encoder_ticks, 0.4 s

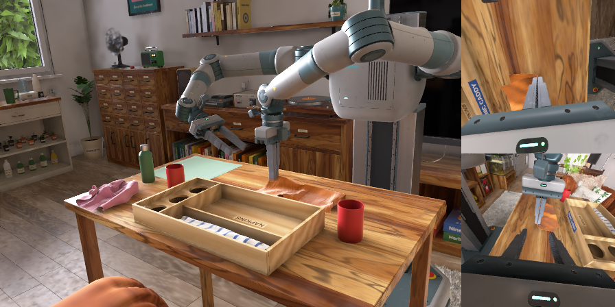R joints 90 83 -112 109 -28 57 -98, 448 -319 107, 0 88 -47, 100 0 0, 60. L joints 103 -10 -114 99 99 -61 14, 446 -169 37, 0 -1 -100, -100 0 0, 2. Torso joints 603. Base. Camera 1415 495 460, -73 -63 -28, -64 77 -6
3068,2993,775,3291,1727,2691,938,60,3222,1937,746,3174,3178,1352,2203,2,603,0,0,2048

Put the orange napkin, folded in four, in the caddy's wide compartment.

3060,2978,776,3302,1739,2665,935,60,3264,1995,787,3218,3201,1360,2187,0,603,0,0,2048
